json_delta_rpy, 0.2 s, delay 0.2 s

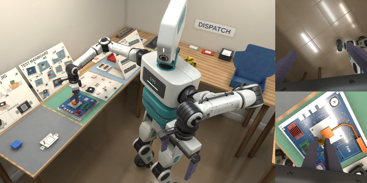R 458 -432 77, 0 0 -100, -21 -98 0, 16. L 362 447 415, 0 0 -100, 0 -100 0, 128. Base. Camera 767 748 1146, -44 -63 -64, -84 54 5

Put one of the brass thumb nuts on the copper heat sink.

{"right": {"position": {"x": 2.6, "y": 1.5, "z": -7.4}, "rotation": {"roll": 0.2, "pitch": 0.1, "yaw": 0.8}, "grip": 0.00}}
